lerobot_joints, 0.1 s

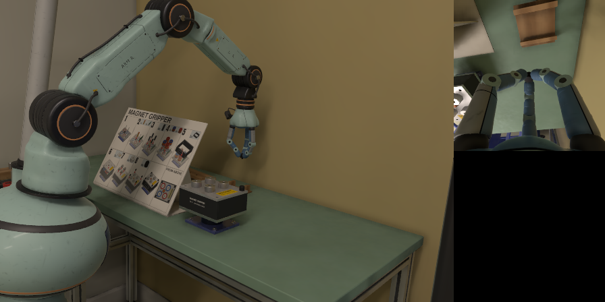R joints -19 35 79 -2 57 38, 541 189 155, 0 1 -100, 95 -31 0, 8, tips 0 -13 146, 10 5 146, -11 6 146. Torso joints 268. Base. Camera -120 -1060 472, 42 88 -22, 90 -43 5
{"j1.pos": -18.7, "j2.pos": 35.5, "j3.pos": 78.9, "j4.pos": -2.4, "j5.pos": 57.3, "j6.pos": 37.8, "grip.pos": 6, "thumb_x.pos": 0.0, "thumb_y.pos": -12.6, "thumb_z.pos": 145.7, "index_x.pos": 9.7, "index_y.pos": 5.4, "index_z.pos": 146.3, "middle_x.pos": -11.3, "middle_y.pos": 6.3, "middle_z.pos": 145.9, "t1.pos": 267.9, "forward.pos": 0.0, "left.pos": 0.0, "turn_left.pos": 0.0}

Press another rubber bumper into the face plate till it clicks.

{"j1.pos": -14.2, "j2.pos": 31.4, "j3.pos": 86.1, "j4.pos": -2.1, "j5.pos": 54.2, "j6.pos": 33.2, "grip.pos": 0, "thumb_x.pos": 0.0, "thumb_y.pos": 2.4, "thumb_z.pos": 137.5, "index_x.pos": -9.5, "index_y.pos": -5.2, "index_z.pos": 133.1, "middle_x.pos": 7.1, "middle_y.pos": -4.3, "middle_z.pos": 133.6, "t1.pos": 267.9, "forward.pos": -0.1, "left.pos": -0.2, "turn_left.pos": 0.0}
